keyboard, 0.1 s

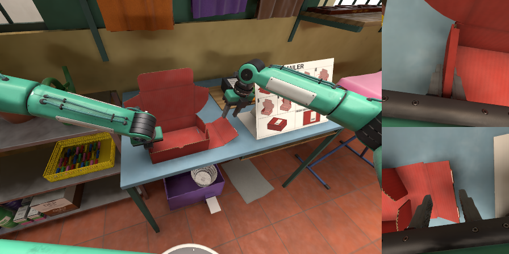R 172 430 522, -17 98 8, 95 14 29, 45. L -177 499 420, -16 88 45, 96 2 29, 10. Base. Head 4 44. Camera 521, 0 70 72, 100 0 0

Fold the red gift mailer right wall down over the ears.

R> a1 f1 w1 i1 x5 L> a1 r4 x2
